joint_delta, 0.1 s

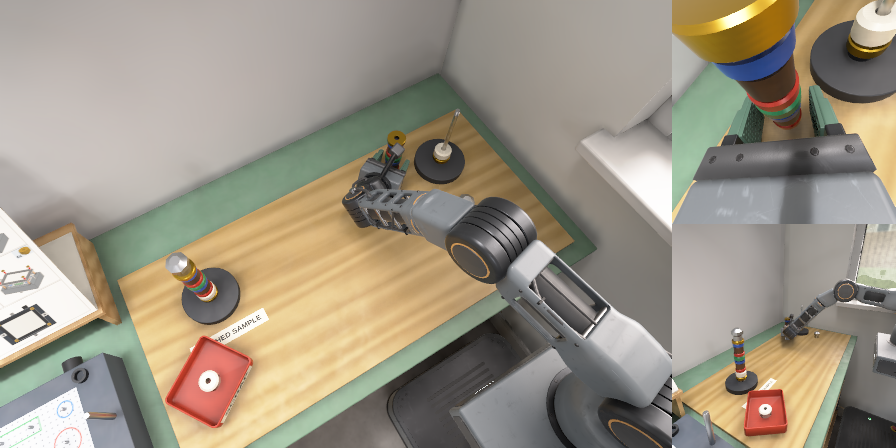R joints -13 73 67 -90 60 -44, 694 -17 837, 51 -77 -39, -83 -55 0, 57. Torso joints 524. Base. Camera 264 374 1717, 37 -20 -91, -50 -86 -1

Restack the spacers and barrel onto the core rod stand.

R500500500500500500472 B500500500
